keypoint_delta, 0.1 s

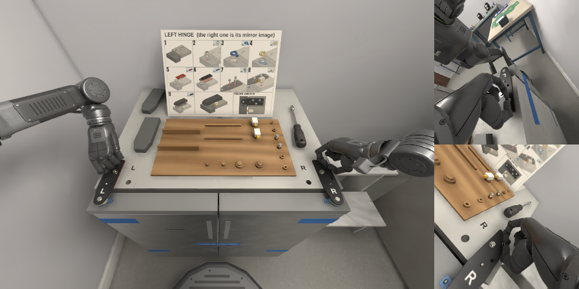R 343 459 308, -1 100 3, -31 -3 95, 0, tips 17 35 106, 25 54 108, 7 45 62, -11 43 56, -22 42 51. L -329 459 305, 1 100 -4, -25 5 97, 0, tips 17 -36 106, 21 -56 108, 7 -45 63, -10 -43 56, -22 -41 51. Base. Head 0 43. Camera 467, 0 76 65, 100 0 0

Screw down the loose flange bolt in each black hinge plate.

R498502498497501500510500502t504509496i496491494m500500500r500500500l500500500 L501501499502499500489499499t502492496i500510494m500500500r500500500l501500501 B500500500
